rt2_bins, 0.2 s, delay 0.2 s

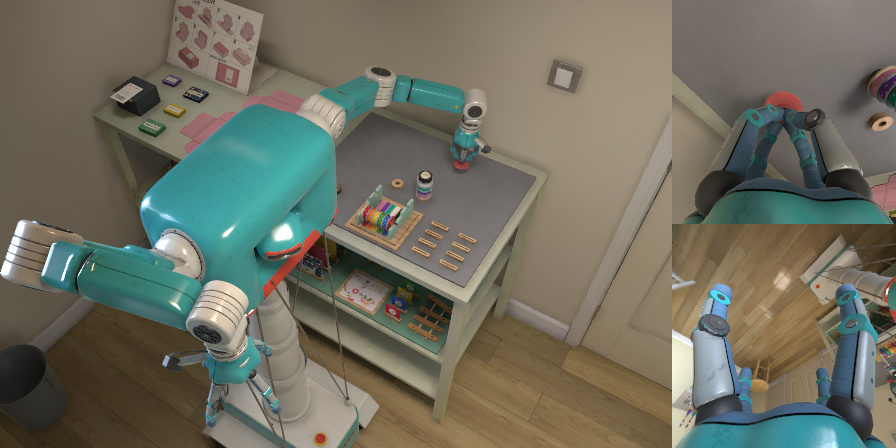R 317 -385 509, 0 0 -100, 0 100 0, 126, tips 0 -73 123, 72 0 123, 0 72 123, -72 0 123. L 228 726 90, -4 -2 -100, 32 -95 0, 2, tips 0 6 122, 7 0 123, 0 -10 123, -7 0 123. Base. Camera 733 -674 1443, -38 53 -75, 83 55 -3

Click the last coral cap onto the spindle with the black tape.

0 128 128 128 128 128 128 0 128 128 128 128 128 128 128 128 128 128 128 128 113 101 146 127 126 108 255 128 128 128 128 128 128 128 128 128 128 128 128 128 128 128
